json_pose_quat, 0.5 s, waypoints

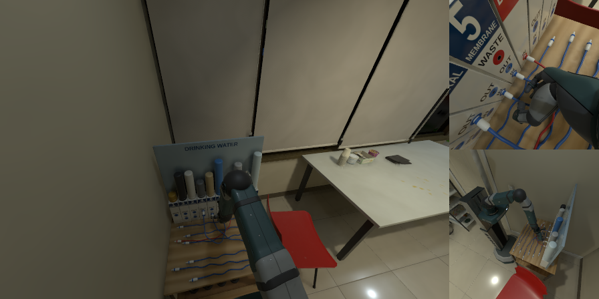R 610 108 865, 41 64 -65, 14 -75 -65, 14, tips 18 28 107, 17 70 108, 7 44 74. Camera 27 157 1775, 83 -16 -54, -19 -98 0
{"arm": {"position": [0.610, 0.108, 0.865], "rotation": [0.354, -0.908, 0.011, -0.222], "gripper": 0.014, "thumb": [0.018, 0.028, 0.107], "index": [0.017, 0.070, 0.108], "middle": [0.007, 0.044, 0.074]}}

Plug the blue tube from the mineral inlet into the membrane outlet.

{"arm": {"position": [0.549, 0.023, 0.862], "rotation": [0.207, -0.899, -0.349, -0.163], "gripper": 0.012, "thumb": [0.018, 0.028, 0.106], "index": [0.018, 0.066, 0.108]}}
